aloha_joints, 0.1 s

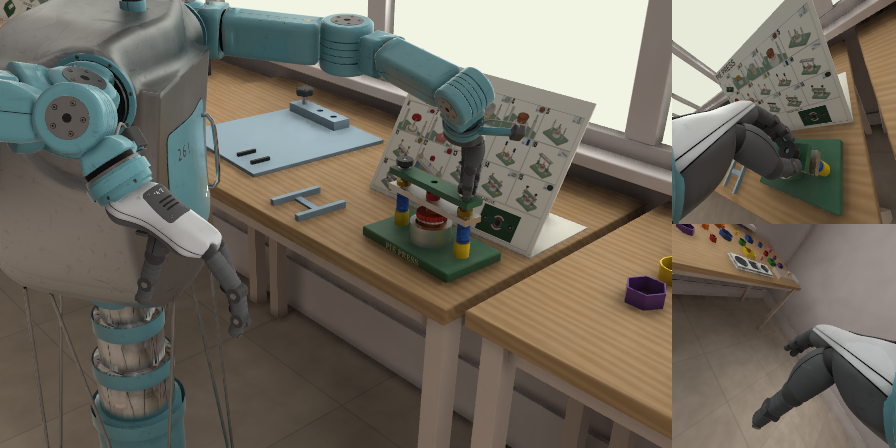R joints 72 135 -62 139 -89 51 -148, 271 -479 258, 0 0 -100, 96 -29 0, 96, tips 15 -12 123, 21 106 124, 4 106 125. L joints 95 -1 -95 50 64 -112 132, 585 116 155, 1 3 -100, -8 -100 -3, 26, tips 15 -24 125, 25 -64 126, 7 -66 126. Torso joints 321. Base. Camera 496 -1176 710, -9 89 -44, 99 11 1
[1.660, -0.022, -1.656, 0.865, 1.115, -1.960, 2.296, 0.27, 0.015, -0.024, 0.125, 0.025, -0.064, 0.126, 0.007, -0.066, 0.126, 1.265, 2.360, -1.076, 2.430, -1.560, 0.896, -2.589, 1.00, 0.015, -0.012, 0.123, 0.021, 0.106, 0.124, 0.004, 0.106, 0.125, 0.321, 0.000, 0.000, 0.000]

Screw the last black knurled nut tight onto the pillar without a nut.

[1.660, -0.021, -1.656, 0.867, 1.115, -1.960, 2.295, 0.11, 0.016, -0.040, 0.122, 0.023, -0.060, 0.125, 0.006, -0.063, 0.124, 1.265, 2.361, -1.075, 2.431, -1.560, 0.896, -2.588, 1.00, 0.015, -0.012, 0.123, 0.021, 0.106, 0.124, 0.004, 0.106, 0.125, 0.321, 0.000, 0.000, 0.000]
